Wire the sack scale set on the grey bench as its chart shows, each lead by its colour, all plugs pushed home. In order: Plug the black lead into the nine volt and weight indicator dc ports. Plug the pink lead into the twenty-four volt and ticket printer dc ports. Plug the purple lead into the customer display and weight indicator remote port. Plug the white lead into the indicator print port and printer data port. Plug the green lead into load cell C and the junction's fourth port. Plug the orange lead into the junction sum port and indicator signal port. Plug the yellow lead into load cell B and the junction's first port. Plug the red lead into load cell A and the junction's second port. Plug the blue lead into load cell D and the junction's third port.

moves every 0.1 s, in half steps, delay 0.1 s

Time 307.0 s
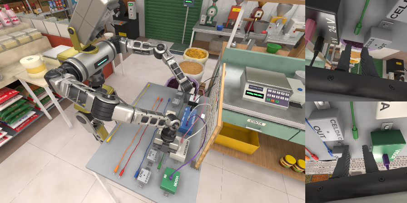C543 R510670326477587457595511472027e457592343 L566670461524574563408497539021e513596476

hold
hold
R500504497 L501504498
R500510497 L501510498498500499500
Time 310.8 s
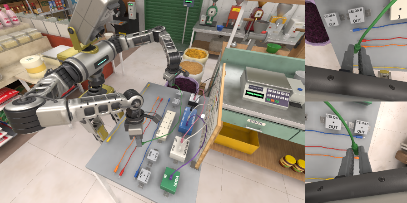C543 R484633331517596475496476403012e410572315 L529633436515597520433524430011e512574496

R465454504500520448500e395518482 L447454458461480462500
R468456504500520448500 L448456456463480463500
R481468507499518449500 L456468447463484466500e493474489
R498484509498514453500 L467484433466492469500e499482470
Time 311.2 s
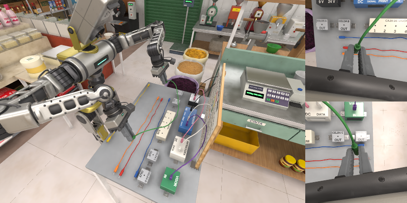C543 R478624332545584471475480405012e393575312 L519624428537593499448520417011e510570500

R524508512501510459500 L486508415468502473500e508502454
R550526516501508462500 L500530398468510479500e512522439
R567540520501504464500 L509546384470518480500e514538434
R573550522500502466500 L516554380471522481500e511546431
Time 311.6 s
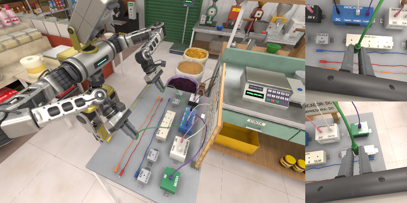C543 R487628335568565466463491408012e392581311 L517628405554580473447508416011e512572486

R567556520500502469500 L515558387473520482500
R560560516502502473500 L513562401477518483500
R544568513501500480500 L510568430483514489500
R526578509500500487500e546542505 L508574457488508492500
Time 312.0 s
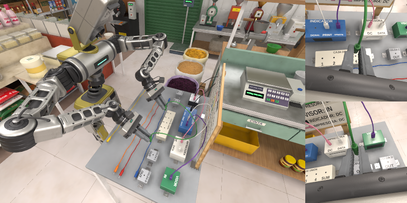C543 R499639339578552465460498408012e404585311 L518640385557569455437501422011e513581476

R513584503 L504578480
R504588501 L501580496498502499500
R500584500e525538508 L502576501e498542490
R498574499e522532508 L502568501e496534489
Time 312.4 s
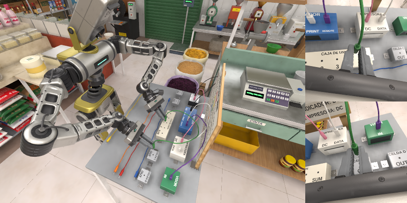C543 R501657339580549465460500408012e412595312 L519656381557566451435500424011e513593471

R498552499e515526507 L502548501
R500534500e507518504 L500530503
R500514500e507506504 L499514502
R500506500 L500506500
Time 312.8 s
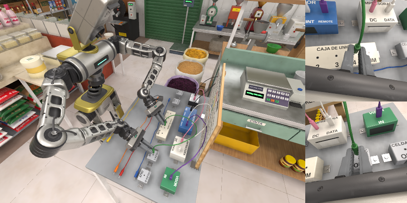C543 R501667339580549465460500408012e416601314 L519665381557566451435500424011e512599469

hold
hold
R500504500 L502504501
R498506499500500503500 L502508501
R498508499502500504500 L502510501
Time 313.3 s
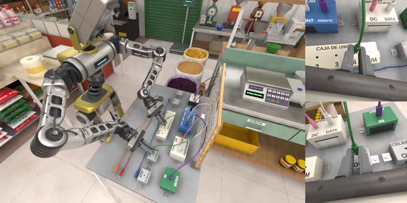C543 R501668339580549465460500408012e416601314 L519666381557566451435500424011e512600469

R500510497 L500508500
R501512498 L500510500
R500512500 L500512500
R499514502 L500514500
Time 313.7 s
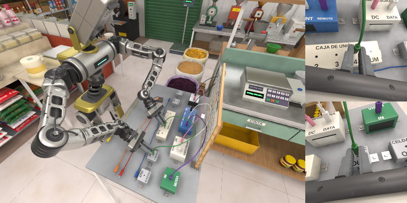C543 R501670339579551466460500408012e417601314 L519668381557566451435500424011e511601469

R499514502 L500514500
R500512500 L502512501
hold
hold
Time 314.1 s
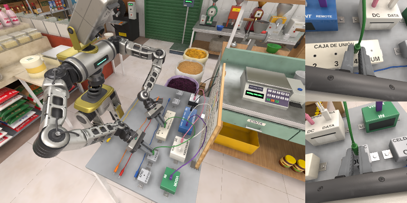C543 R501672339579550465460500408012e417603315 L519670381558565450435499424011e511603469

hold
R500512500 L502510501
R500518500 L502518501
R498526499 L499524502
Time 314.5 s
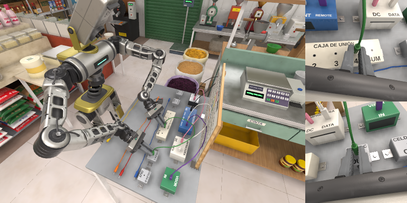C543 R501672339580550465460500408012e417604315 L519670381558565450435499424011e511604469

R498530499 L499528502
L500528503
R497520500
L500520503505500504500
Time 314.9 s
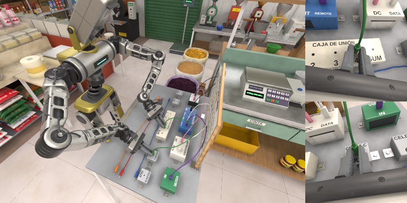C543 R501674339580548465460500408011e418605315 L519672381559564450435500424011e511605469

hold
L500518503
R497514500 L500512503
R497508500504500508515 L500506503505500504516
R497506500
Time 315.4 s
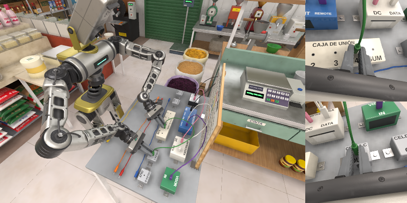C543 R501674339580550465460500408020e417605315 L519672381558565450435500424017e511605469

hold
L498498499
R500498500500500500500 L498496499
R492490504 L493488505e503486503
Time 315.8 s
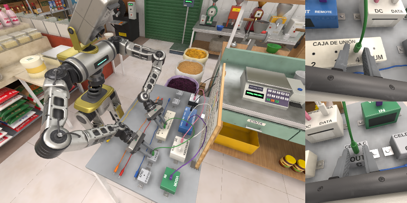C543 R501674339579551466460500408026e417604315 L519672382558565451435500424027e511605469

R481482507500500497500 L484478513e505482507
R463470513498498499500e464498490 L474464525e507476516
R450460518496496502500 L467454535503502500500e509468523
R446462514491490514500 L468456547513508500500e509454526
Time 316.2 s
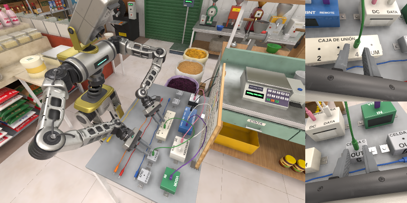C543 R495669341579550466461499408026e413604314 L515666385558566451435500424027e512602471

R449470507486484525500 L475468555525516505500
R457482495482478540500e454466490 L484484562538522508500
R462494486479472550500 L492500569548526512500
R464496480478468554500e473464495 L497506571552528513500
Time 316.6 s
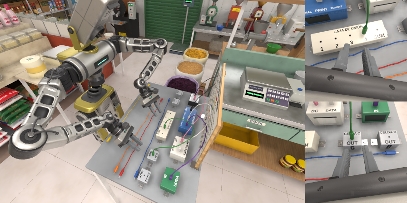C543 R484664342571564470476482405026e403597311 L510661398549577459426513434027e514590477

R466496479477468559500e488468498 L499508572554528514500e496468515
R464496480477468559500 L500506574554528514500e494452510
R464498477477468559500 L502506575554530514500
R463502476477468559500 L500506574554530514500
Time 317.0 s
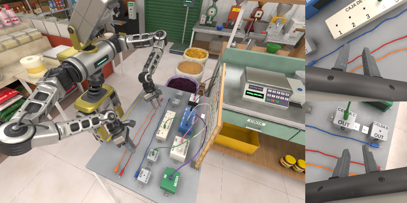C543 R477663338546584472511463408026e400590311 L510662414535592484412527460027e513579482

R463504476475468557500e533486504 L500510574554528514500
R463510476475468557500 L502514575554528514500
R461516475477468559500 L502516575555528512500
R462518473477468559500e553498511 L503518574553528511500
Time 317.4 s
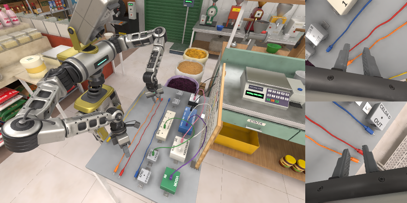C543 R469664333515592463549461422026e406586311 L511664430526595515404527491027e512574481

R464518472475468557500e552510513 L503518574552528513500e503518481
R464520472476468556500 L505518575554530514500e506534490
R465518473476468556500 L505518575552530513500e506548490
R468514476479470553500 L506516568549526510500e505542488
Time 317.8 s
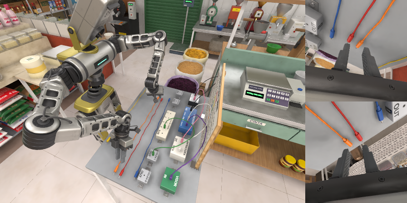C543 R460668327487585448579477443026e418587314 L512668446524585546404516521027e512578477

R473512480481476547500 L503512558543522511500e501528483
R480510483484482534500 L502508541532516509500e498514480
R488506490490488521500 L502504525520512504500
R494502495495494509500 L502502513510506501500
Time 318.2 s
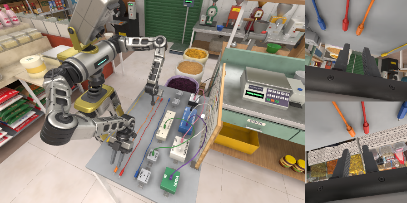C543 R455671323473571435591498459026e428588318 L512671457527571565407501538027e513585474

R498500499
R500500500500500500500 L500500500
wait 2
R500506500 L500506500
R500514500500498500500 L500514500
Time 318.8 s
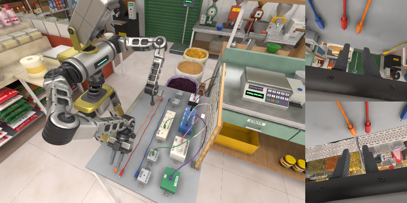C543 R455671322472570434592500461026e429589319 L513671458528569566408500539027e513585473

R500524500500496500500 L500526500
R500534500500494500500 L501534498
R500538500500494500500e505528504 L501538498
R500536500502496501500e499534502 L500536497e501536498
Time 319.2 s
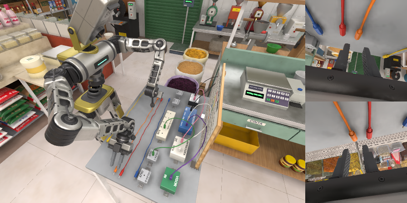C543 R455677322474570433593500464026e430593319 L513677458528569566408500539027e513590472

R501528498500496500500e497528500 L498528499e500532503
R500518500 L500518500e501524508
hold
R502502501
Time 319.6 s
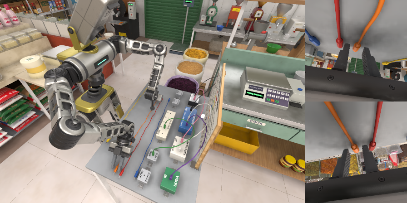C543 R455682322475570432594500466026e430597319 L513682457528570566408500539027e513596473

hold
R500500500500500500473 L500500500500500500473
hold
hold
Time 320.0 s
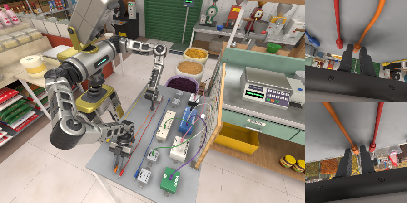C543 R455682322475569432594500466011e430597319 L513682457528570566408500539011e513596473

hold
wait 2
R501488498500506500500 L500488500500494500500
R503472500500516500500 L501472498500486500500
R506448502501528498500 L503448497498476499500
